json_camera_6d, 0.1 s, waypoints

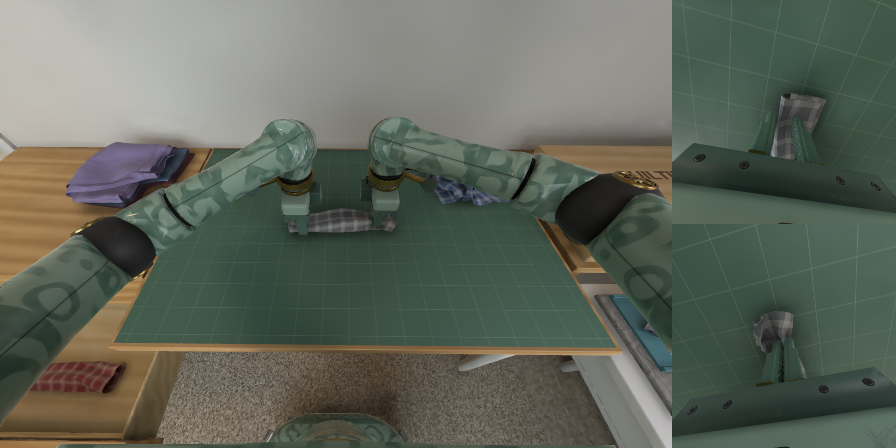R 95 -10 587, -1 62 79, -1 79 -62, 4. L -74 -1 572, 0 62 79, 1 -79 62, 24. Base. Head 0 52. Camera 1282, 0 -62 -78
{"right": {"position": [0.095, -0.010, 0.587], "rotation": [1.000, 0.010, 0.000, -0.008, 0.788, -0.616], "gripper": 0.004}, "left": {"position": [-0.074, -0.001, 0.572], "rotation": [-1.000, -0.001, 0.007, 0.005, -0.786, 0.618], "gripper": 0.024}, "base": [0.000, 0.000, 0.000], "head": [0.002, 0.901]}

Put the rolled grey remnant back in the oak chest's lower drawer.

{"right": {"position": [0.095, -0.010, 0.588], "rotation": [1.000, 0.010, -0.002, -0.009, 0.785, -0.619], "gripper": 0.000}, "left": {"position": [-0.074, -0.008, 0.567], "rotation": [-1.000, -0.004, 0.007, 0.008, -0.787, 0.617], "gripper": 0.030}, "base": [0.000, 0.000, -0.001], "head": [0.002, 0.902]}
